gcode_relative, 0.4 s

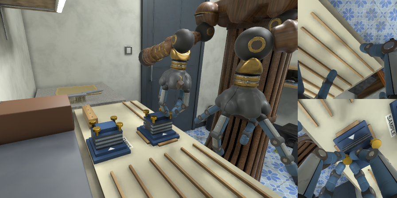R 578 143 128, 8 -6 -100, 28 -96 8, 21, tips 0 -20 178, 21 0 178, 1 20 177, -20 -1 177. L 531 409 114, 0 0 -100, -100 -6 0, 88, tips 0 54 179, 146 0 158, 0 -54 179, -146 0 157. Camera 951 688 391, -42 -85 -31, -90 44 2

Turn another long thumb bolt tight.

T1 G91 G1 X-0.4 Y0.2 Z1.9 A-1.2 B1.9 C21.9 S24.5
T1 M100 (thumb) 0.0 -3.5 -0.2
T1 M100 (index) 3.6 0.0 0.5
T1 M100 (middle) -0.2 3.5 0.4
T1 M100 (ring) -2.5 -0.2 1.2
T2 G91 G1 X-0.1 Y0.1 Z0.0 A0.0 B0.0 C0.0 S88.1
